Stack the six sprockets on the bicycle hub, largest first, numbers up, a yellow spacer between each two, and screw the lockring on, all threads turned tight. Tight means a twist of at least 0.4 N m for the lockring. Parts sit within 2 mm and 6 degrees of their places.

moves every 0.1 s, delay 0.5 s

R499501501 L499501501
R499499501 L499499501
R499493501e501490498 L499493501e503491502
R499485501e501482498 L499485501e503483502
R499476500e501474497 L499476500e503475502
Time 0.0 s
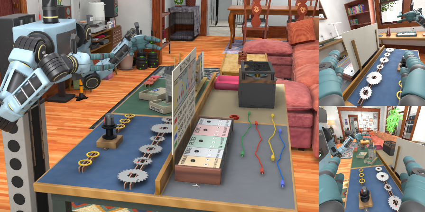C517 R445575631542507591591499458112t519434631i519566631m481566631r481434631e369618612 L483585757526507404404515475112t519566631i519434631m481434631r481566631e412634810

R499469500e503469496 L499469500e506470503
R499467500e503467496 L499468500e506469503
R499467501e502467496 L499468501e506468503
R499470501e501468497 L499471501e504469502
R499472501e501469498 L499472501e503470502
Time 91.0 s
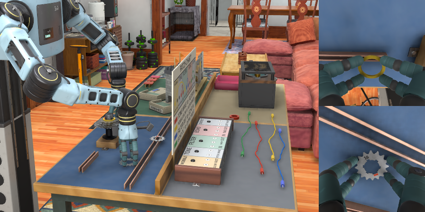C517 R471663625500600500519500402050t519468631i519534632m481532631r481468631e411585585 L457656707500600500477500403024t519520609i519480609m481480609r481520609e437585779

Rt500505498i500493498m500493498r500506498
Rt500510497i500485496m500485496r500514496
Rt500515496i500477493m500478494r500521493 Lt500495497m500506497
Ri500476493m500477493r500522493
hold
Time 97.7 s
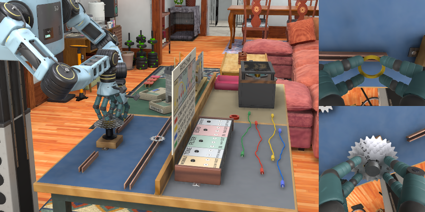C517 R450636670500600500438499421040t519473631i519530631m481529631r481473631e420587600 L457656707500600500477500403024t519520609i519480609m481479609r481520609e437585779

R497489467502478492500 L498492494500506500500
R496493463502477491500 L497483489500511500500
R496495462501476491500 L496474483500518500500
R496495462501476491500 L495468480500522500500
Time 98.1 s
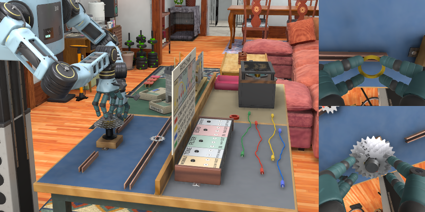C517 R450630669502600501444503417060t519462631i519538631m481538631r481462631e420585597 L457656708500600500477500403024t519519609i519480609m481479609r481520609e437585779

R496496462500476490500 L495465477500525500500
R496496462500476490500 L495464476500526500500
R496496462499477490500 L495466474500526500500
R496496462499477490500 L494470472500526500500
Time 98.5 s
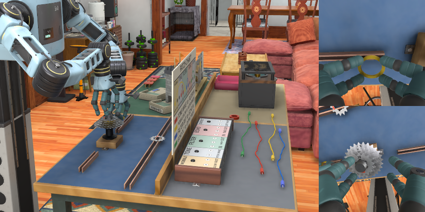C517 R450627659510599505463508408061t519461631i519539631m481539631r481462631e417582588 L457653706500600500471500404024t519519609i519479609m481479610r481520609e438585779

R496496462498477489500 L493476469500526500500
R496496463498477489500 L493483466500526500500
R496496463497477488500 L492489462500526500500
R497495463497477488500 L492494459500526500500
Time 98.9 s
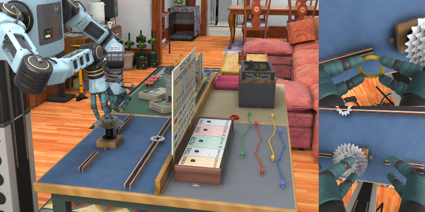C517 R449625646520598510493512401061t519461631i519539631m481539631r481462631e405574572 L455640698500600500444500417024t519519609i519479609m481479610r481520609e444584773

R497495463496478488500 L492498457500526500500
R497495463496478488500 L492501457500526500500
R496496463495478488500 L492507463500523500500
R496496463495478487500 L494512471499519500500
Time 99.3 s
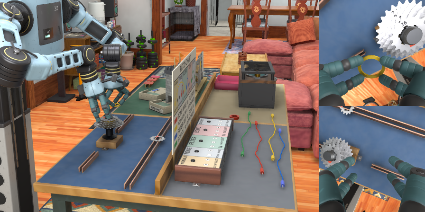C517 R449624636527595514516510402061t519461631i519539631m481539631r481462631e395568564 L454634689500600500425500434024t519519609i519479609m481479610r481520609e449584766

R496496463494478487500 L496512482499512500500
R496496464494479487500
R497496467493481488500
R498497472494484489500
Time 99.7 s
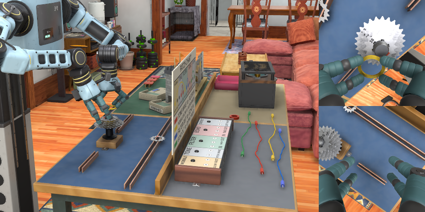C517 R448622622536591519543501410061t519461631i519539631m481539631r481462631e377556557 L451633674500600501408501461024t519519609i519479609m481479610r481520609e454584749

R499498481496489492500
R499499490 L499501501500500500500
hold
hold
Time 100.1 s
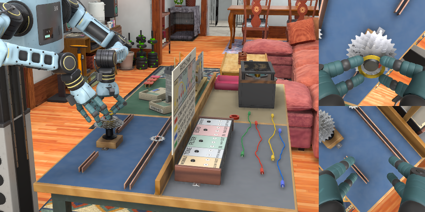C517 R447620611544587523562489422061t519461631i519539631m481539631r481462631e365547557 L450636669500600500404500471024t519519609i519479609m481479610r481520609e455585745

hold
hold
hold
R499501502
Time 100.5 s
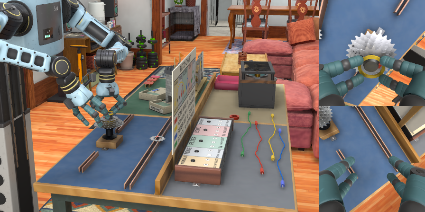C517 R447619606547585524568482429061t519461631i519539631m481539631r481462631e361544557 L450636669500600500404500471024t519519609i519479609m481479610r481520609e455585745

R499501503 L500501503
R499501504
hold
L499501502
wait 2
L499506501
L499510502
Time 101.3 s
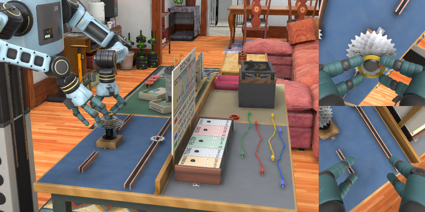C517 R447619606547585524568482429061t519461631i519539631m481539631r481462631e361543557 L450636669500600500404500471024t519519609i519479609m481479610r481520609e455585745

L499514502
L499515502
L499512501
hold
hold
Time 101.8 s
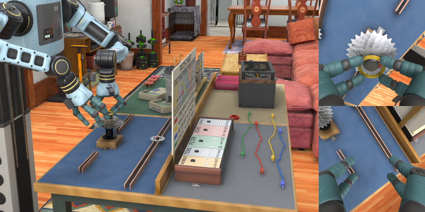C517 R447619606547585524568482429061t519461631i519539631m481539631r481462631e361544557 L450637669500600500404500471024t519519609i519479609m481479610r481520609e454585745

hold
Lt500497498i500506496m500505498r500496498
L500500501t500499499i500502498m500502499r500499499
L500499501t500501500i500499500m500499500r500501500
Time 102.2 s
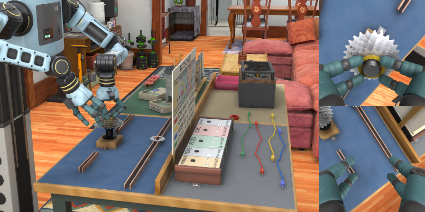C517 R447619606547585524568482429061t519461631i519539631m481539631r481462631e361544557 L450640669500600501404500471024t519519609i519479609m481479610r481520609e454586746

L500496501t500503500i500496500m500496500r500503500
L500486501499502500500t500505500i500495501m500495500r500505500
L504475501500504500500t500507502i500494502m500494502r500507502e506492500
L521475502500508500500t500505503m500496502
L540482503500513500500i500498502r500503502
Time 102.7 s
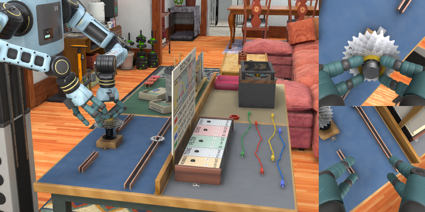C517 R447619606547585524568482429061t519461631i519539631m481539631r481462631e361544557 L450641669500600500404500471024t519519609i519479609m481479610r481520609e454586746

L556493504500516500500t500501501i500499501
L564500504500519500500
L566507504500519500500
L566514504500520500500
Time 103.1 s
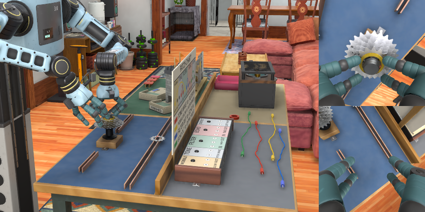C517 R447619606547585524568482429061t519461631i519539631m481539631r481462631e361544557 L450637669500600500404500472033t519524609i519475610m481475610r481524609e454585746

L563524504499520499500
L558532504499520499500
L549535504499518499500
L539533503499515499500
